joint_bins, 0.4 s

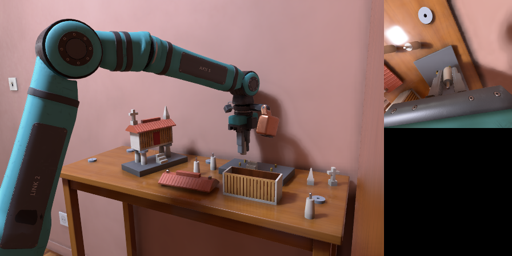R joints -31 15 90 0 74 81, 696 385 73, 0 0 -100, 77 64 0, 21. Camera 448 -567 349, 7 98 -20, 100 -8 -4

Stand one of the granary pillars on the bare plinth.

128 129 130 128 126 128 0
